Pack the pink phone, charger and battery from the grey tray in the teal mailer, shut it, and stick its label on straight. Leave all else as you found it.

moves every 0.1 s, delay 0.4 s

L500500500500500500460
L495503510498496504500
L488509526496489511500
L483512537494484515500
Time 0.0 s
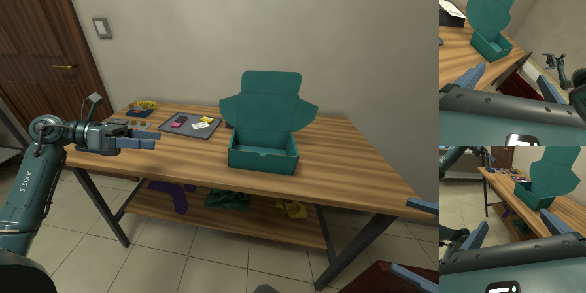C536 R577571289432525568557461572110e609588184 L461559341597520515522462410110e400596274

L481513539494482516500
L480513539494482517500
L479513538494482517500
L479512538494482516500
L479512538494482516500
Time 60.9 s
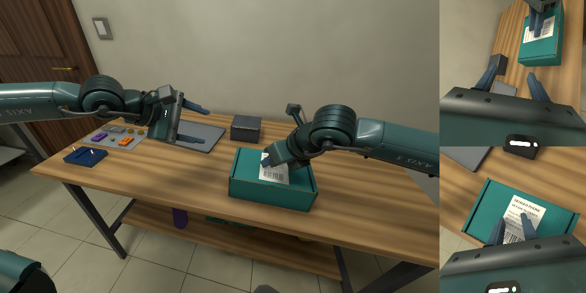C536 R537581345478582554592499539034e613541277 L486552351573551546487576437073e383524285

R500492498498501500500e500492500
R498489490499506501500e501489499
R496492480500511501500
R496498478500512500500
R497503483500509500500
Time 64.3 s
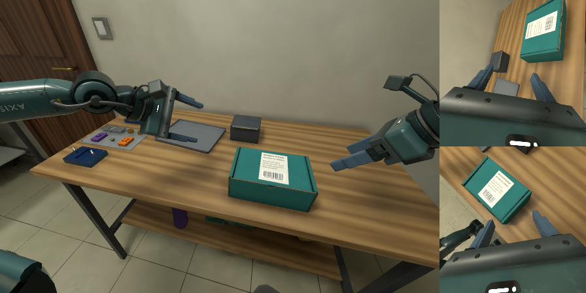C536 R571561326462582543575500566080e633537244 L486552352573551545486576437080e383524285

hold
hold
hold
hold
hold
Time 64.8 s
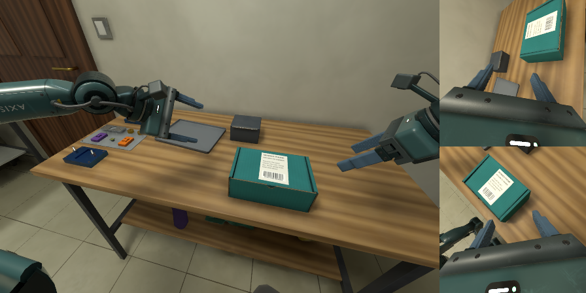C536 R572560326461582542573500568080e634537242 L486552352573551545486576437080e383524285

hold
hold
hold
hold
hold
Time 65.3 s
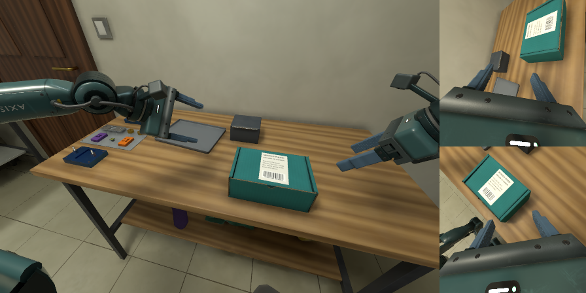C536 R572560326461582542573500568080e634537243 L486552352573551545486576437080e383524285

hold
hold
hold
hold
hold
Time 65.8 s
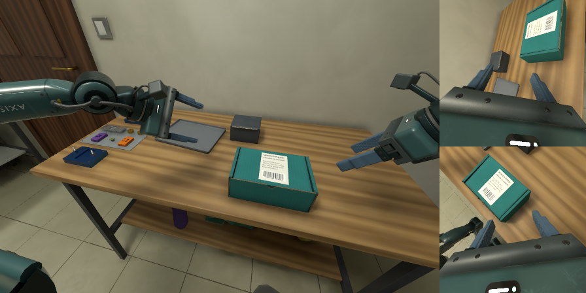C536 R572560326461582542573500568080e634537243 L486552352573551545486576437080e383524285

done
